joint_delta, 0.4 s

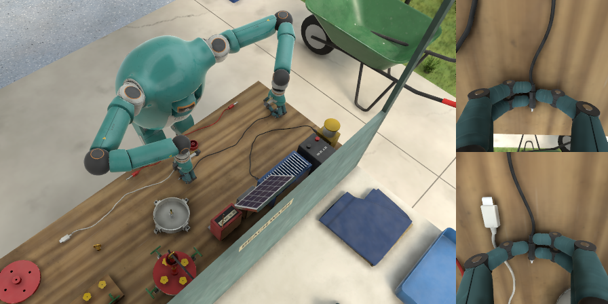R joints 102 83 -75 134 92 -80 76, 382 -213 -2, 1 2 -100, 100 -2 1, 6, tips 0 -13 129, 12 9 130, -12 11 130. L joints 90 100 -68 129 95 -77 52, 392 323 -2, 0 0 -100, -100 2 0, 6, tips 0 13 128, 12 -9 130, -12 -11 130. Torso joints 387. Base. Camera 1081 -726 1459, -38 42 -83, 69 73 5

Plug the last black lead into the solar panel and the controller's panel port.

R508502506500513492499494t500516489i500488492m500487493 L506504506500510491497494t500483490i500513492m500514492 B500500500
